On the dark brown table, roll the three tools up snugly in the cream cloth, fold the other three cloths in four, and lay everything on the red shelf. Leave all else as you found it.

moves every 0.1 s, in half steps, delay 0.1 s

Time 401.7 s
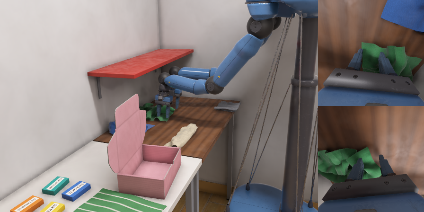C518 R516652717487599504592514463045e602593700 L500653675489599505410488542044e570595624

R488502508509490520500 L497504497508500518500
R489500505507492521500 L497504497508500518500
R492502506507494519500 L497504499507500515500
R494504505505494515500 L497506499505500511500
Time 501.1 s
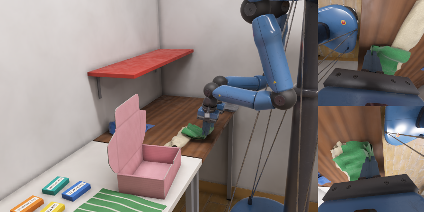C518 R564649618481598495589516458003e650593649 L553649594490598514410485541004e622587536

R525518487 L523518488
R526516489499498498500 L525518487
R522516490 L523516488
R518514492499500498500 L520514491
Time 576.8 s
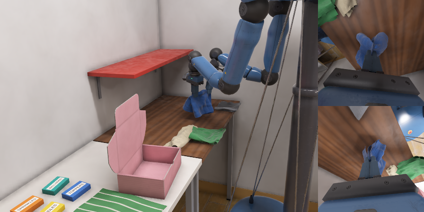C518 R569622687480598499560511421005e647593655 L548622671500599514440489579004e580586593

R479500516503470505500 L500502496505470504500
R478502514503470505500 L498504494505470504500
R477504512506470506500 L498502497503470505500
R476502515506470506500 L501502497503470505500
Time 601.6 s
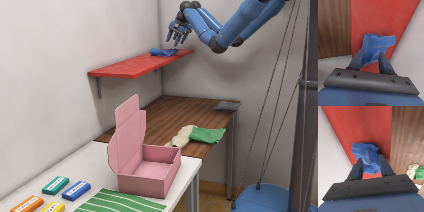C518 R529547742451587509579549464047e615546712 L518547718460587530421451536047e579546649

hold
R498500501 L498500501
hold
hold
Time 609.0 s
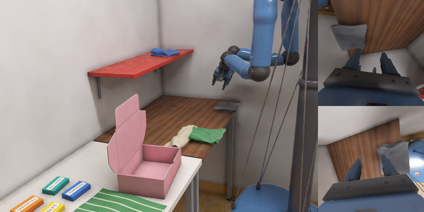C518 R603620734482589541585535461057e688572682 L590621707490584554415465539058e616573598

R515522498501502497500 L515520498
R506510498 L506510498
R500502500500500500500
hold
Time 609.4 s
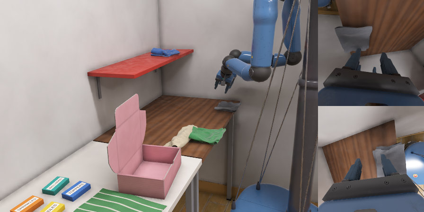C518 R605624734484589542585534461057e689572682 L592624707491584554415466539058e616573598

hold
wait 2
B495499495
B483499481
B469499464
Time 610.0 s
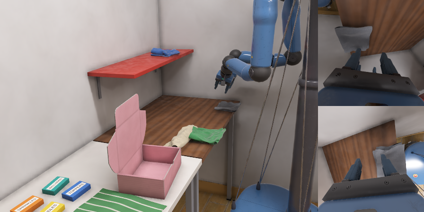C518 R606624734484589542585534460057e693572680 L594624708492584554415466540058e618573597

B460499456
L514492492501500502500 B462498459
B475498473
hold
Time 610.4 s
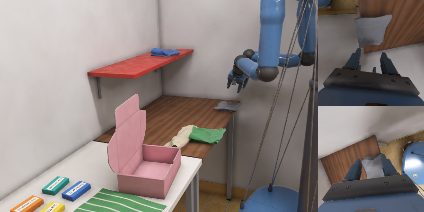C518 R632623732489589543580534450057e709572670 L616623707498584555420466549058e626573595

hold
hold
hold
L504498499
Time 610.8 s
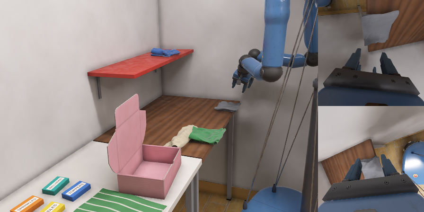C518 R634624732489589544579534449057e711572668 L618624707499584555421466550058e628573595

hold
hold
hold
hold
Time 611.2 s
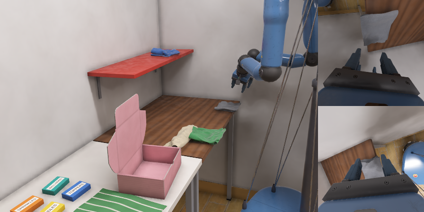C518 R635623731489589544579535449057e711572668 L619623706498584555421465550058e627573595

hold
R493508501501500502500 L494508500501500502500 B500500500
R493512495504498505503 L498512494504498505503
R491522489508496509500 L498520486508496509500
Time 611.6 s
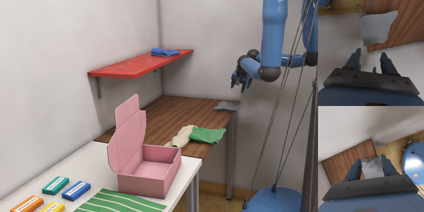C518 R633625732489589544579535449057e712572668 L618625707498583555421465550058e628573594

R485532486512494514506 L496532483510494515505
R478544487514492517500 L490544485513492518500
R472550489516492518508 L485550486513490518500
R475554492514492520500 L487554488516492518500
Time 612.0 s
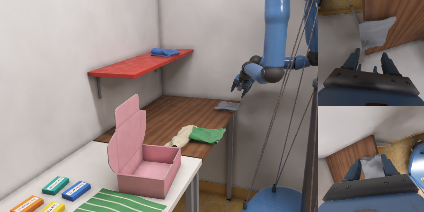C518 R631631729479584551577546456064e715572667 L617631704487579561423454544063e628573589

R485554495514492520500 L491554492516492518505
R495554497513494518500 L496552495513494518500
R499552498512496516504 L502550499510496518500
R500548500509498516500 L503548497509498516500
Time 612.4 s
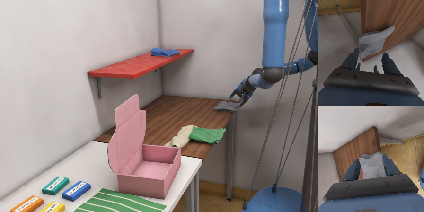C518 R627645728464573558571562467070e717571668 L615645702472568568429438533068e627573589

R500542500506498513500 L502544499506500513500
R502532499503500510500 L500530500505500509500
R502520499502500506500 L500518500502500506503
hold
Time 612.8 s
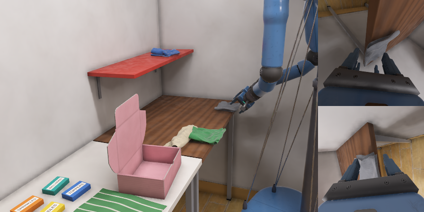C518 R627653728457567561565570470069e716571668 L615653702466562571435430530068e628573593

R502500499
hold
L500500500
hold
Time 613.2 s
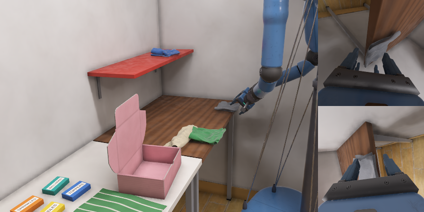C518 R627654728456566561565570470069e715572669 L615653702466562571436430530071e628573593

hold
hold
R500500500
hold
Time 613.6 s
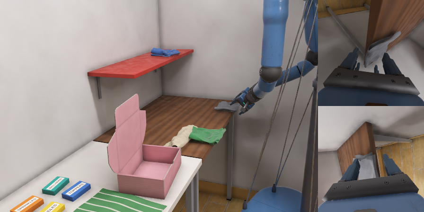C518 R627654728456566561565570470069e715572669 L615654702465562571435430530071e628573594

L497500500
hold
L499500498
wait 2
R498500501501500502500 L498500501501500502500
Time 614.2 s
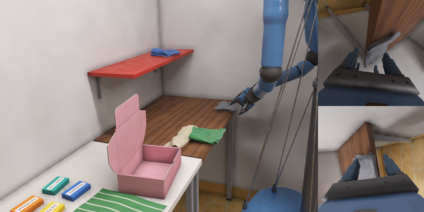C518 R627654728456566561565570470069e715572669 L615654701465562571435430530071e628573593

R497502503501500504500 L497504503503500503497
R495506504504500507500 L493506504504500507500
R491508505505500509496 L490508503503500510500
R487508506505500512500 L487510506505500512500
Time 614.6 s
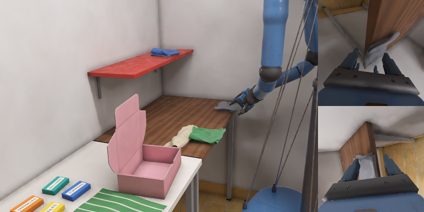C518 R626655728454563563562573472069e715572669 L614655702463559572438427528071e628573595

R484508506505500512494 L484510509505500512500
R485508505503500510500 L482508507505500509500
R485504505504500507500 L487504506504500507494
R491502505502500506500 L491502505502500506500
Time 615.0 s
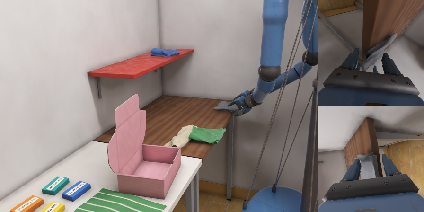C518 R623657730449557565556579474063e711572670 L610657704459553574444421526062e628573599

R494502502501500504489 L494502502501500504490
R498498501 L498498501
R502494499500500500490 L502494499500500500490
R506492498 L505492496
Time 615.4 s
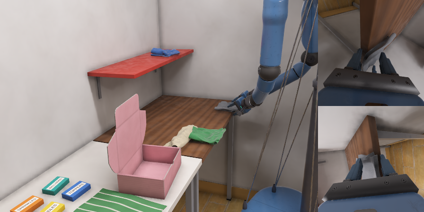C518 R622657730448555565554581475046e709573671 L610657704458552574446420525047e629573601

R505492496500500500490 L504488499501500502489
R505492496 L506492498
R506494498500500500490 L504490499500500500490
R506496498 L505494496
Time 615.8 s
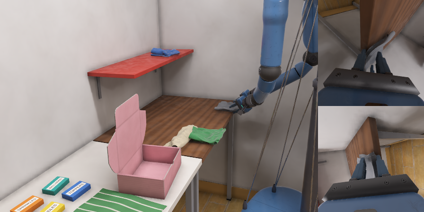C518 R623655730448555565554581475022e712572670 L611655703458552575446420525023e628573599

R506496498500500500491 L504494499501498502490
R506498498
R504498499500500500495 L504498499500500500495
R503498497
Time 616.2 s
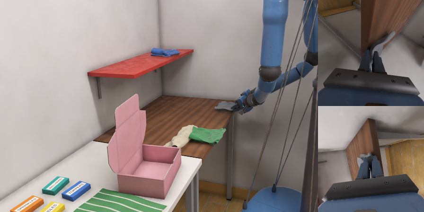C518 R624654729448555565554580475007e713572669 L612654703457551574446419525006e628573598

L503500497
hold
R501500502
L500498500500500500495
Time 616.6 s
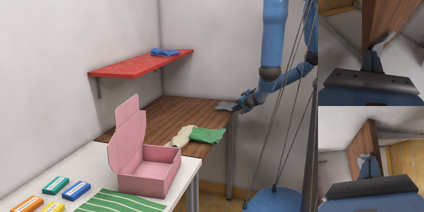C518 R624654729448555565554581475007e714572669 L612655703457551574446419525006e628573598

hold
L500500500
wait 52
R500500500500500500503
hold
R500498500500500500495
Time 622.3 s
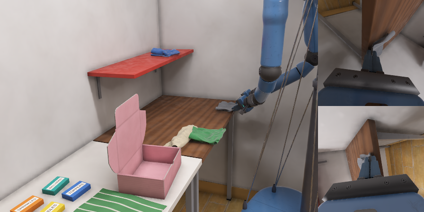C518 R625655729448555565554580475007e714572669 L612654703457551574446419525004e628573598

R500498500500500500495
R500500500502500499495
R500500500502500499495
hold
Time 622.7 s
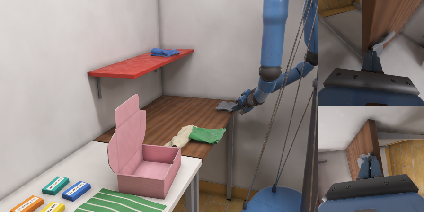C518 R625654729448555565554580475010e714572669 L612654703457551574446419525004e628573598

hold
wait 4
R499494498 L498494501
R497488500499500498500 L496488501500500497500
R493478504498500494500 L491480502498500494500
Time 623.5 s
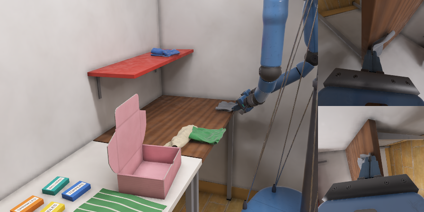C518 R624654729448555565554580475006e714572669 L612654703457551574446419525004e628573598

R490468506496500493500 L487470506496500493500
R484462506496500493500 L482462507496500493500
R482458507495500491500 L481460508495500491500
R479456510495500488500 L479458510497500490500
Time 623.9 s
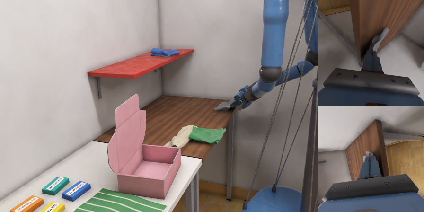C518 R622646730451560564559576473006e715572669 L609647704461556573441424527004e628573592

R478458511495500488500 L475458511497500490500
R475460511497500490500 L475460511494500490500
R474460512497500490500 L475460511494500490500
R475460511494500490500 L476460512497500490500
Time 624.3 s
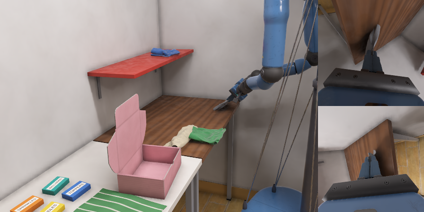C518 R617638732456565562564571471006e713572669 L604639706465561571436429529004e628573590

R475458511494500490500 L476460512497500490500
R475460511497500490500 L476458512495500491500
R475460511498500491500 L475458511495500491500
R475458511496500493500 L475458511495500491500
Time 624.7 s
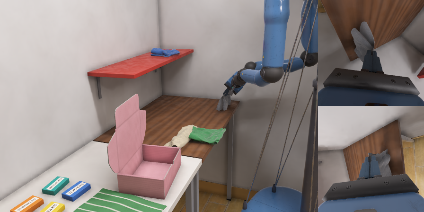C518 R612629735461571559569565468006e707573671 L599630709470566569431435532004e628573591

R475458511496500493500 L475458511496500493500
R478458511496500493500 L478458511496500493500
R479456510496500493500 L479458510498498494500
R479454510498500494500 L481456508498498494500
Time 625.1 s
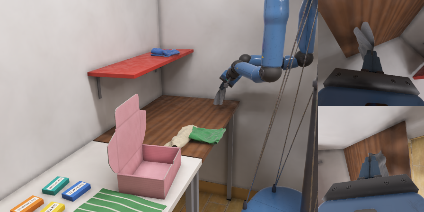C518 R606620737465575557573560467006e701573674 L593620711475570567427441534004e627573595

R482454510499500496500 L481454508
R485458507499502496500 L485458507497500497500
R487464506 L488464505
R493474504499500498500 L490474503
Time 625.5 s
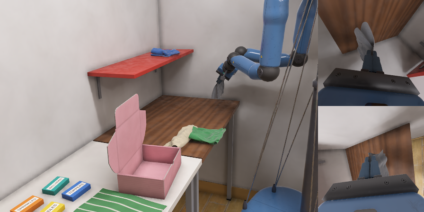C518 R602610739468577556575556465006e694573676 L590611713476572566425444534004e626573598

R496482501 L494484502
R498492501 L500492500500500497500
hold
L500500500500500500500
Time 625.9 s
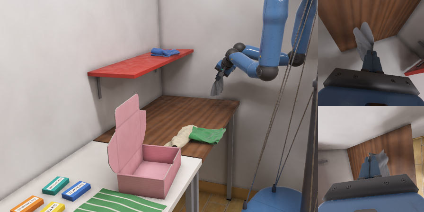C518 R601606740469577555575555465006e692573677 L588607714477572565424445535004e626573599

hold
hold
hold
hold
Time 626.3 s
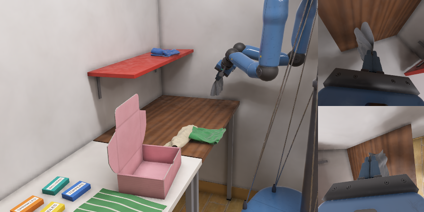C518 R601606740469577555575556465006e692573677 L588607714477572565424445535004e626573600

hold
hold
hold
hold
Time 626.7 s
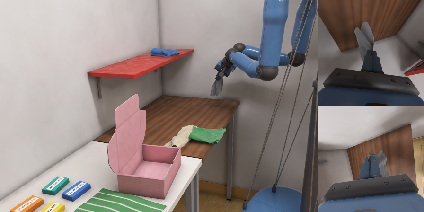C518 R601606740469577555575556465006e692573677 L588607714477572565424445535004e626573600

hold
hold
hold
hold
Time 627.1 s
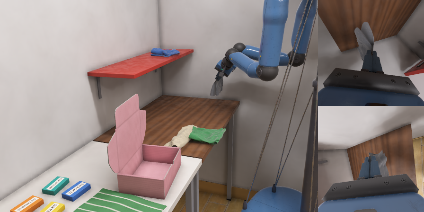C518 R601606740469577555575556465006e692573677 L588607714477572565424445535004e626573600

hold
hold
R498490501 L498490501
R496478501501500502500 L497478503501500502500
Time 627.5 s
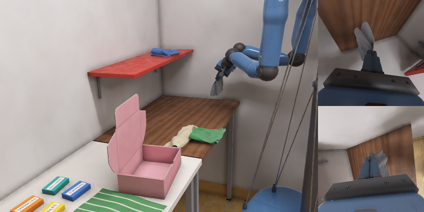C518 R601606740469577556575556465006e692573677 L588606714477572565424445535004e626573600

R491462502503500503500 L493460504501500504500
R488446505502500506500 L488446505502500506500
R485430507504500507500 L482430507504500507500
R482422510504500507500 L479422510504500507500
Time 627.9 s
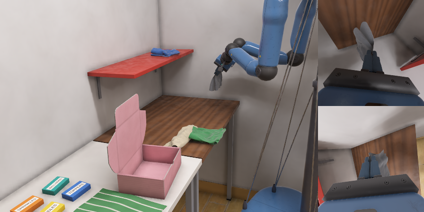C518 R599596741466575557574559466006e691573678 L586597715475570567426441534004e625573601

R479420510504500507500 L478420511504500507500
R478420511504500507500 L478420511504500507500
R477420510504500507500 L477420510505500509500
R477420510503500510500 L475420511503500510500
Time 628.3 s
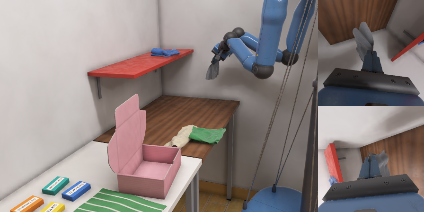C518 R594576743461571559570564468006e682572682 L580577717470566569431435532004e622572608

R475420511503500510500 L475420511503500510500
R474420512505500509500 L476420512505500509500
R472420513505500509500 L474422512505498509500
R472422513505500509500 L471422515505498509500
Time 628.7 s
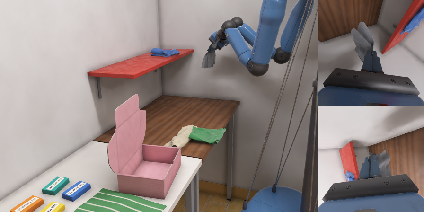C518 R589561745457566561565570470006e675570685 L576561720466562571435430530004e620570615

R469424513505500509500 L469424516505500509500
R468426515504500507500 L468426515504500507500
R465428517502500506500 L463428516502500506500
R462430517501500504500 L462430517501500504500
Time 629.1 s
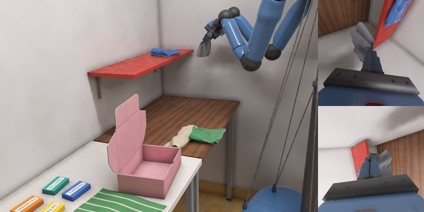C518 R581542749453562563561575472006e659563691 L567542723462557573440425528004e613565629

R462438517501500504500 L463438518
R466448516 L466448516501500502500
R477464510501500502500 L477464510503500503500
R487476506 L487478506
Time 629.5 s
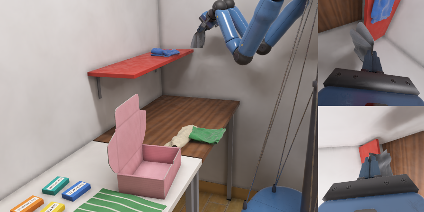C518 R574531752452561563559576473006e651558695 L560532727461556573441424527004e607560636

R496488501 L496488501
hold
R502500499
hold
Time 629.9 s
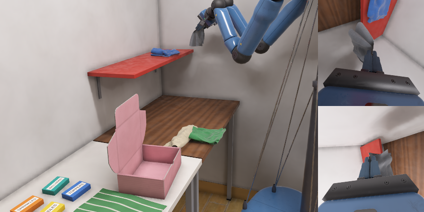C518 R573529753452560564559576473006e648556696 L559530727461556573441424527004e605558638

hold
hold
B504500500
B510500500
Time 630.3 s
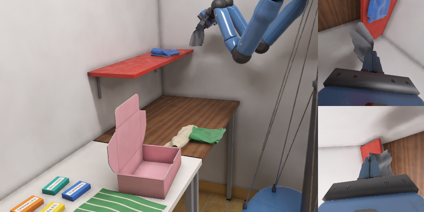C518 R572529753452560564559576473006e648556696 L559530727461556573441424527004e606558638

B516501500
B521501500
B526501500
B529501500
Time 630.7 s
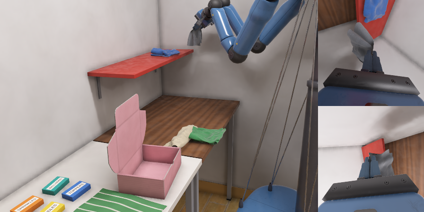C518 R566529758451560564559576473006e641556702 L552530733461556573441424527004e598558644

B529502500
B527502500
B525501500
B521501500
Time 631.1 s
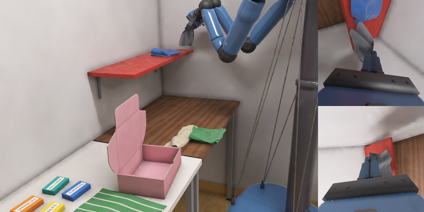C518 R556530766452560563559576473006e633556708 L543530740461556573441424527004e590558650

B516501500
B509500500
hold
hold
